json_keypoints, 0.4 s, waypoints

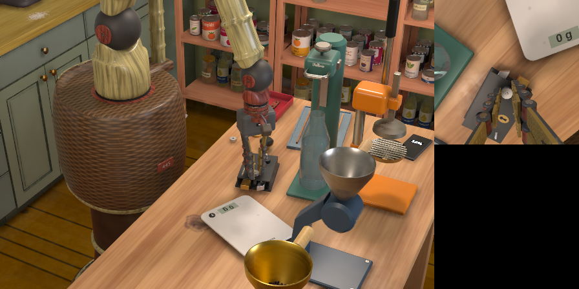R 465 90 56, 1 0 -100, -47 -88 -1, 18. Camera 1482 -1096 1116, -59 61 -53, 72 70 -1
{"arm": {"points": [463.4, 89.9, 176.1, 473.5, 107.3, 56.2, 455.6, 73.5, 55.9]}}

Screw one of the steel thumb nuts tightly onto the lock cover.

{"arm": {"points": [463.5, 89.6, 175.5, 480.7, 92.4, 55.6, 448.6, 87.7, 55.3]}}
